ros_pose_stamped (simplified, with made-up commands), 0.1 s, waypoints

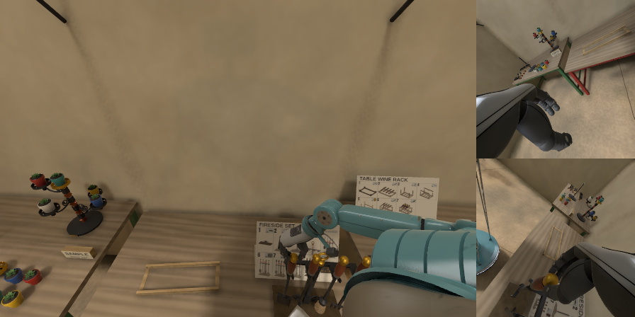R 245 -445 1074, -16 -11 -98, 82 54 -20, 19, tips 15 28 124, 21 63 125, 4 61 125. L 95 419 983, 0 0 -100, -100 0 0, 49, tips 15 -15 124, 21 -79 126, 4 -79 125. Base. Head -41 33. Camera 80 -58 1705, 64 -55 -54, -65 -76 0
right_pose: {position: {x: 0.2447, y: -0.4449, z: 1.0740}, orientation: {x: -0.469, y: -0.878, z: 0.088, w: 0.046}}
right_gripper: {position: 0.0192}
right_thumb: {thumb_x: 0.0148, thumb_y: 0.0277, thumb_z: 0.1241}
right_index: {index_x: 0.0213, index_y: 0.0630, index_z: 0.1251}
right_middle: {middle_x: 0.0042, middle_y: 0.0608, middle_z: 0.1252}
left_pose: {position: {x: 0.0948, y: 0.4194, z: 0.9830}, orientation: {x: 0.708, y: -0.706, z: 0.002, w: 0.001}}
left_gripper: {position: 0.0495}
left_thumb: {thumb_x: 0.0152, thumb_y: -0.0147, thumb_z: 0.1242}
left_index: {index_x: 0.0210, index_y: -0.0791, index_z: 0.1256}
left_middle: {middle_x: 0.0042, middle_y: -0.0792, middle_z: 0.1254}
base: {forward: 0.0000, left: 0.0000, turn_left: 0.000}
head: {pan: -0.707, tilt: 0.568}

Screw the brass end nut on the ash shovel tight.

right_pose: {position: {x: 0.2474, y: -0.4444, z: 1.0739}, orientation: {x: -0.794, y: -0.601, z: 0.058, w: 0.074}}
right_gripper: {position: 0.0051}
right_thumb: {thumb_x: 0.0172, thumb_y: 0.0397, thumb_z: 0.1211}
right_index: {index_x: 0.0207, index_y: 0.0561, index_z: 0.1232}
right_middle: {middle_x: 0.0038, middle_y: 0.0576, middle_z: 0.1236}
left_pose: {position: {x: 0.0949, y: 0.4198, z: 0.9821}, orientation: {x: 0.708, y: -0.706, z: 0.001, w: 0.001}}
left_thumb: {thumb_x: 0.0153, thumb_y: -0.0142, thumb_z: 0.1242}
left_index: {index_x: 0.0210, index_y: -0.0792, index_z: 0.1255}
left_middle: {middle_x: 0.0042, middle_y: -0.0793, middle_z: 0.1253}
base: {forward: 0.0003, left: -0.0001, turn_left: 0.000}
head: {pan: -0.694, tilt: 0.568}
